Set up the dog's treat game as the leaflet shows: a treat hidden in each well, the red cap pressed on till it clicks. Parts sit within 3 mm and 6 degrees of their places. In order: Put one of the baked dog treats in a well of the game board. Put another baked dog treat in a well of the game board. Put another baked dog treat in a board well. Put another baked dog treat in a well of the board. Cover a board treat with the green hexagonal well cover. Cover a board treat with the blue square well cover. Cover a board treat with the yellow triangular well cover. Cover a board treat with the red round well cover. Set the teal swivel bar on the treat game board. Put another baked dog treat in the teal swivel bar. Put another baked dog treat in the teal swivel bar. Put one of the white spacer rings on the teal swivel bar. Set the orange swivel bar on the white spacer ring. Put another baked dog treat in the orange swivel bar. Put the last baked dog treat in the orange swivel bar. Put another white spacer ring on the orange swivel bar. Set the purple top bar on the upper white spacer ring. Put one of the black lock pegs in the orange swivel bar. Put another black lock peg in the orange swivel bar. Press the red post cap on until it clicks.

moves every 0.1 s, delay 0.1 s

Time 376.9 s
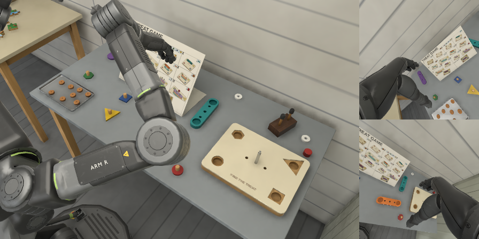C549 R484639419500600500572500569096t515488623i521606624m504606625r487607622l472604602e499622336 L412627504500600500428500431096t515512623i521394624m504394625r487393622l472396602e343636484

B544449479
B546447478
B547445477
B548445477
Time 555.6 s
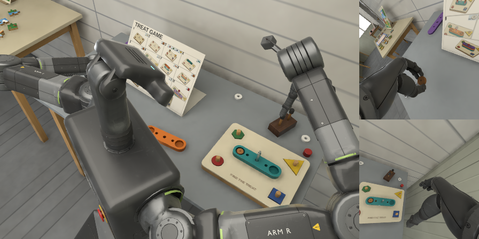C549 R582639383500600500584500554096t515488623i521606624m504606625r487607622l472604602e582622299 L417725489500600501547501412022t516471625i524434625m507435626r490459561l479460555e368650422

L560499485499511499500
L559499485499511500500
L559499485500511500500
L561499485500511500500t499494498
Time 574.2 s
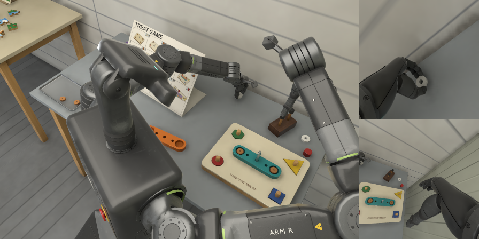C549 R583639383500600500584500554096t515488623i521606624m504606625r487607622l472604602e581622299 L575745501500600500442500419029t515476625i524433625m506432625r490459561l478460555e488667462

L511476452500504500500e503482501
L514480446500505500500e508486497
L514484445500505501500e511491494
L514485445500504501500e514491491
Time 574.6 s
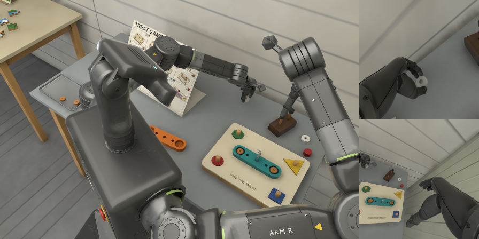C549 R583639383500600500584500554096t515488623i521606624m504606625r487607622l472604602e582622299 L579735484501600500438500422029t515476625i524433625m506432625r490459561l478460555e488660463

L513485445500504500500e515491490
L513485445500504500500e516493488
L514484445500505500500e520493485
L513485446499505500500e520494484
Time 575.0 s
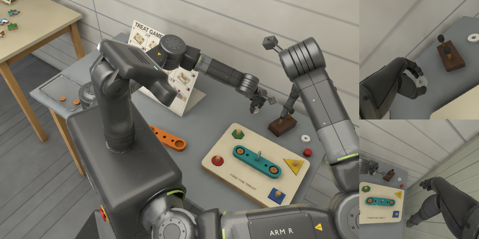C549 R583639383500600500584500554096t515488623i521606624m504606625r487607622l472604602e581622299 L585729462500600501433501425029t515476625i524433625m506432625r490459561l478460555e494657460

L513485446499505500500e521494482
L513485446500504500500e522494479
L514485446500504500500t501495499r500499499e523493476
L513486447500505500500
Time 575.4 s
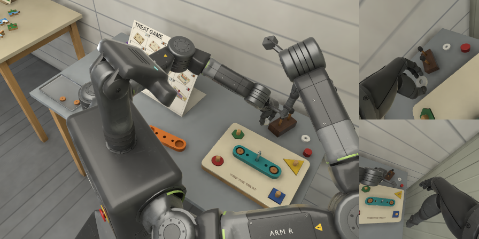C549 R583639383500600500584500554096t515488623i521606624m504606625r487607622l472604602e581622299 L591724440500600500429500430029t515476625i524433625m506432625r490459561l478460555e502654453

L512487452500504500500
L508489463500503500500
L506491474500502500500
L502495487
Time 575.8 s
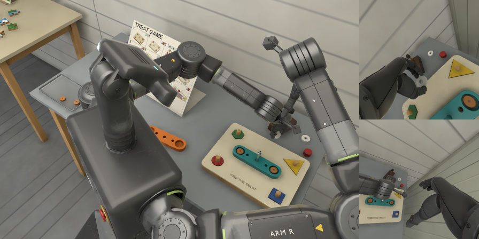C549 R583639383500600500584500554096t515488623i521606624m504606625r487607622l472604602e582622299 L597719421500600500425500434028t516476625i524433625m506432625r490459561l479460555e510652444

hold
hold
hold
hold
hold
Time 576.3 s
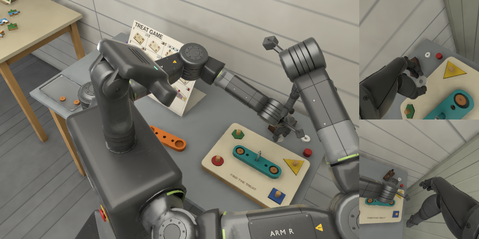C549 R583639383500600500584500554096t515488623i521606624m504606625r487607622l472604602e582622299 L598718418500600500424500434028t516476625i524433625m506432625r490459561l479460555e512652442

L498499501
hold
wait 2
B496498502
B485493507
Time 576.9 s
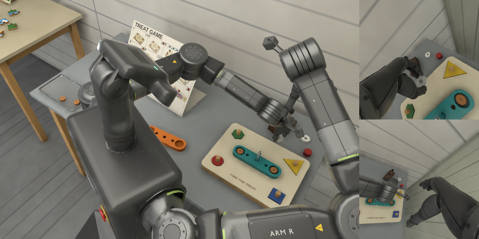C549 R583639383500600500584500554096t515488623i521606624m504606625r487607622l472604602e582622299 L597718418500600500424500434028t516476625i524433625m506432625r490459561l479460555e512652442

B471486513
B460480518
B456478519
B459480517
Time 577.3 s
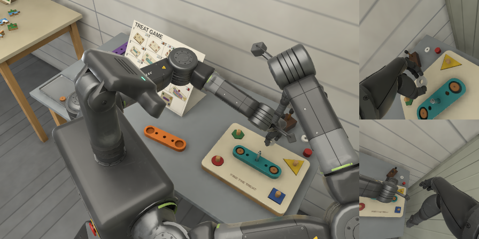C549 R574639376500600500582500557096t515488623i521606624m504606625r487607622l472604602e577621293 L587718411500600500427500431028t516476625i524433625m506432625r490459561l479460555e502652434

B470486513
Lt499495499m500502500 B486493507
hold
hold
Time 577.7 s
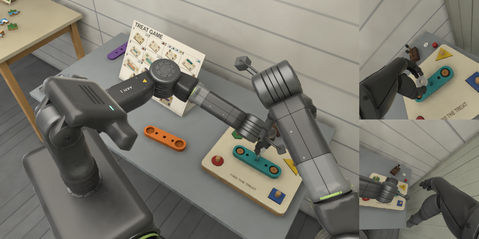C549 R566638366500600501580499560096t515488623i521606624m504606625r487607622l472604602e571622285 L578717403500600501429501429029t515476624i524433625m506432625r490459561l479460555e491652422

hold
hold
hold
hold
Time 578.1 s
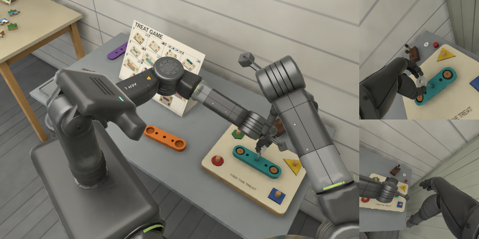C549 R568639369500600500580500560096t515488623i521606624m504606625r487607622l472604602e572622285 L579718405500600500429500429029t515476624i524433625m506432626r490459561l479460555e492652423

hold
hold
hold
hold
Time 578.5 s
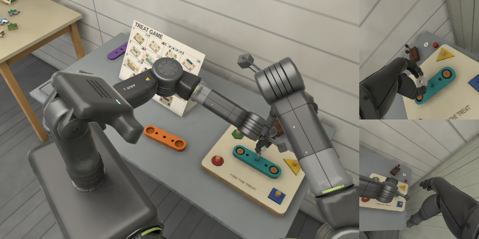C549 R567639368500600500580500560096t515488623i521606624m504606625r487607622l472604602e572622285 L579718405500600500429500429029t515476624i524433625m506432626r490459561l479460555e492652422

L497504499
L497510498
L498514499
L499512500
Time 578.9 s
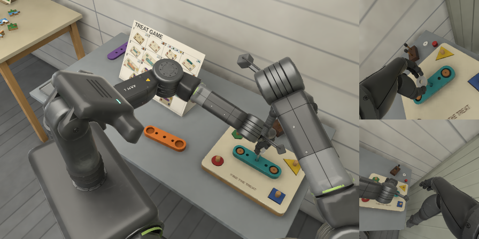C549 R567639368500600500580500560096t515488623i521606624m504606625r487607622l472604602e572622285 L579721404500600500429500429029t515476624i524433625m506432626r490459561l479460555e492653422

L499513501
L499515500
L498522500
L498526500t501496499m500503499
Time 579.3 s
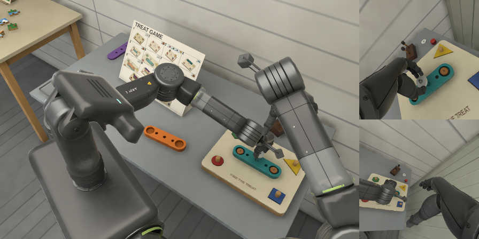C549 R567639368500600500580500560096t515488623i521606624m504606625r487607622l472604602e572622285 L579727404500600500429500429029t515476624i524433625m506432626r490459561l479460555e492657422

L498523500e501512496
L499515500e502507496
L499507500
hold
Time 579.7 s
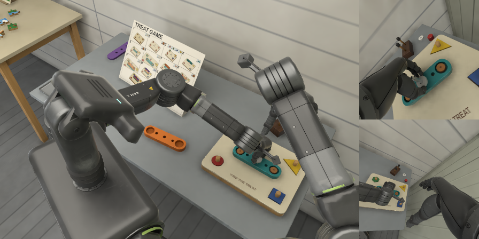C549 R567639368500600500580500560096t515488623i521606624m504606625r487607622l472604602e572622285 L579736404500600500429500429029t516476624i524433625m506432625r490459561l479460555e493662420

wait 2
Lt500498500i500501500m500501500
Lt500501500i500501500m500501500
Li500499500m500499500
Lt500502500i500498500m500498500
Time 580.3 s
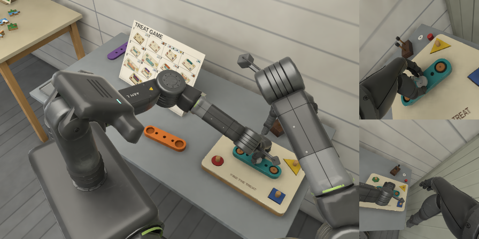C549 R567639368500600500580500560096t515488623i521606624m504606625r487607622l472604602e572622285 L579736404500600500429500429030t516477624i524433626m506432626r490459561l479460555e493662420

Lt500502500i500497500m500497500
Lt500503500i500497500m500497500
Lt500505500i500493500m500494500r500500502l500500502
Lt500503500r500501503
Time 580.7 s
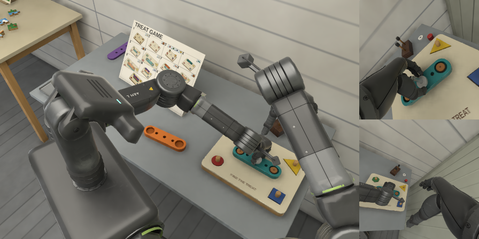C549 R567639368500600500580500560096t515488623i521606624m504606625r487607622l472604602e572622285 L579736404500600500429500429035t515479624i524430626m506429626r490459561l479460555e493662420

Lr500501504
Ll500500502
Lr500500502
hold
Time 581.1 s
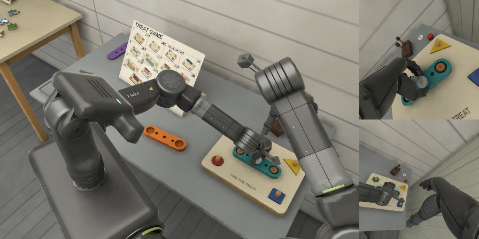C549 R567639368500600500580500560096t515488623i521606624m504606625r487607622l472604602e572622285 L579736404500600500429500429043t515482624i524424626m506424626r490460565l478460558e493662420

Lr500500501l501501501
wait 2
L498487500
L498473500t500502500i500498500m500498500l500500501
L498456500t500508500i500492500m500492500
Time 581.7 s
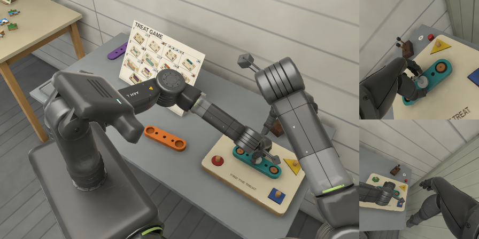C549 R567639368500600500580500560096t515488623i521606624m504606625r487607622l472604602e572622285 L579733404500600500429500429043t515482624i524424626m506424626r490460566l479461559e493662420

L494451502t500512500i500488500m500488500e495471509
L478460508500498500500e485473519
L459477515500496500500e474482529
L447493520499495500500e466491534
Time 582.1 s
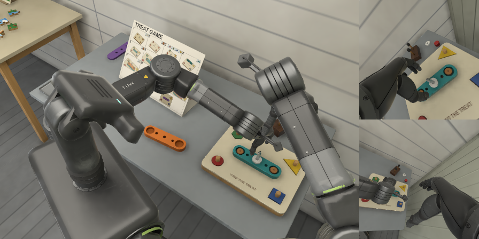C549 R567639368500600500580500560096t515488623i521606624m504606625r487607622l472604602e572622285 L574717406500600501431501428066t515493624i524413626m506413626r490460566l478461560e490651425

L444501521499495500500e462495533
L443506521500495501500e461500530
L443509520500495501500e460501527
L444510520500495501500e458502525
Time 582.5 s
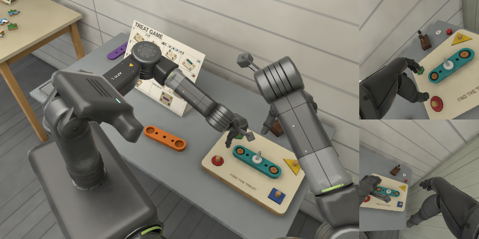C549 R567639369500600500580500560096t515488623i521606624m504606625r487607622l472604602e572622285 L552717414501600500436501423067t515494624i524412626m506412626r490460566l478461560e475649438

L444509520500495501500e457502522
L443510520500495501500e453503521
L444510520500495500500e453503517
L444509520500495500500
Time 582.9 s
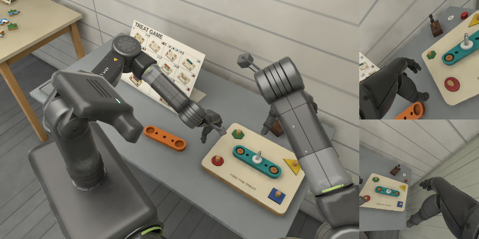C549 R567639369500600500580500560096t515488623i521606624m504606625r487607622l472604602e572622285 L530722422500600500441501419067t515494624i524412626m506412626r490460566l478461560e457650447

L445508519500495501500
L444509519499495501500
L445508519499495500500e442503504
L448508519500495500500
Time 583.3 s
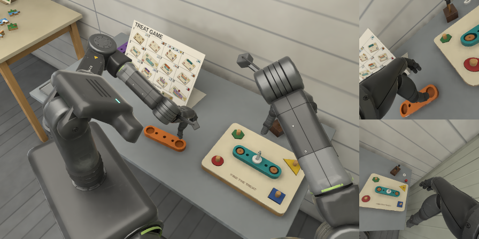C549 R567639369500600500580500560096t515488623i521606624m504606625r487607622l472604602e572622285 L507725430501600500447500415067t515494624i524412626m506412626r490460566l478461560e435652452

L452507517500495501500
L462506513500497501500
L473503509500498500500
L486501504
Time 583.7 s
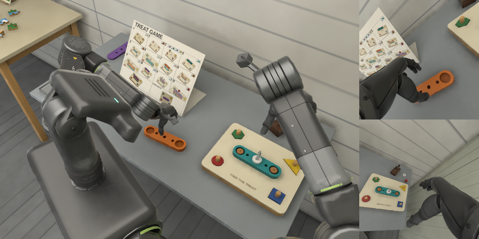C549 R567639369500600500580500560096t515488623i521606624m504606625r487607622l472604602e572622285 L490728436500600500452500413067t515494624i524412626m506412626r490460566l478461560e414653451

hold
L500499499
hold
hold
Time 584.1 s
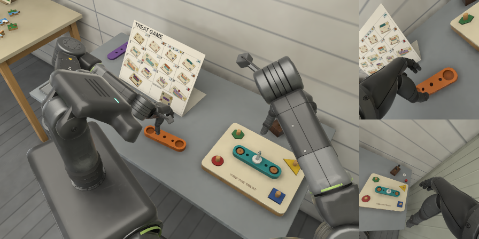C549 R567639369500600500580500560096t515488623i521606624m504606625r487607622l472604602e572622285 L487729437501600500452500412067t515494624i524412626m506412626r490460566l478461560e409653449

hold
hold
L501499499
hold
L501499498
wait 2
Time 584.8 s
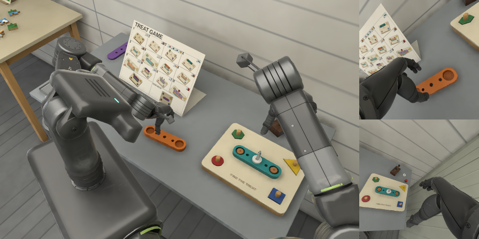C549 R567639369500600500580500560096t515488623i521606624m504606625r487607622l472604602e572622285 L488729437501600500452500412067t515494624i524412626m506412626r490460566l478461560e409653450

hold
L500509499
L500520500
L500531500e513509502
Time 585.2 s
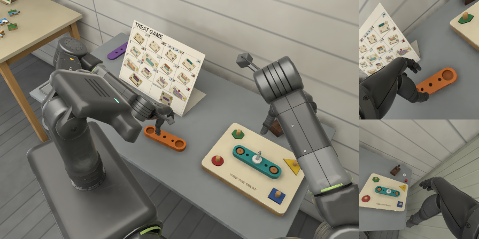C549 R567639369500600500580500560096t515488623i521606624m504606625r487607622l472604602e572622285 L488731437501600500452500412067t515494624i524412626m506412626r490460566l478461560e410654450

L500534500
L500531499
L500525499
L500517499
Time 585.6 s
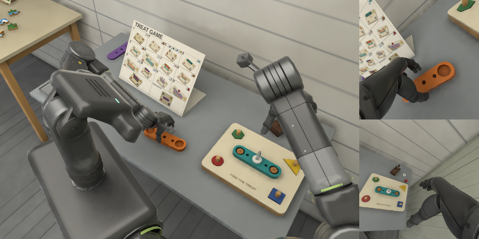C549 R567639369500600500580500560096t515488623i521606624m504606625r487607622l472604602e572622285 L488744437500600500452500412067t515494624i524412626m506412626r490460566l478461560e415658450

L500512499
L500506499
hold
hold
